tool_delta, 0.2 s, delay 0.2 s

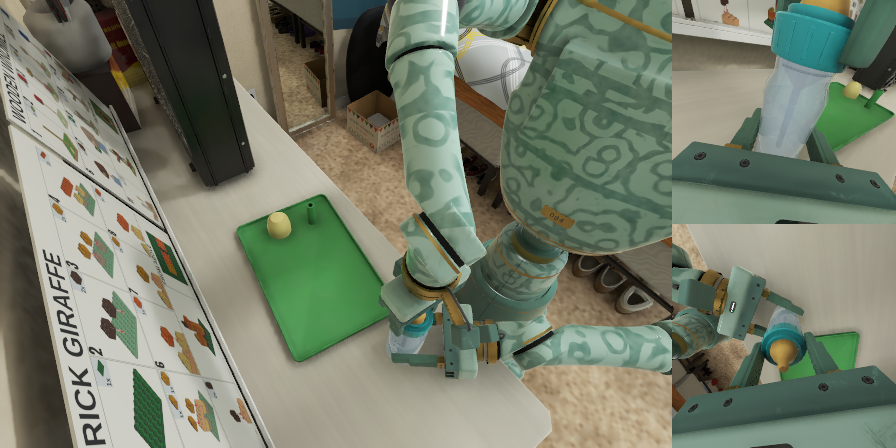R 112 545 222, 1 100 0, -84 1 -55, 55. L 102 643 221, -97 21 11, 11 1 99, 56. Base. Camera 692, -1 81 59, 100 1 0

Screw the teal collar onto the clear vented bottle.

R494503504499497510490 L497499499500500498490 B500500500
